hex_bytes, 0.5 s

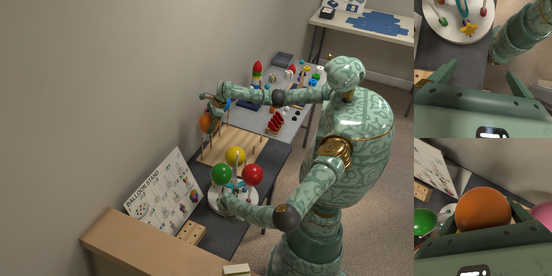R 46 1188 1593, -37 93 -8, -22 -1 98, 97. L 178 1355 1160, 24 87 43, 87 0 -49, 110. Base. Camera 1497, 2 62 78, 100 -4 0

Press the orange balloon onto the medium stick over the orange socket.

76916A6E180080080039A800800800800800800003800800800
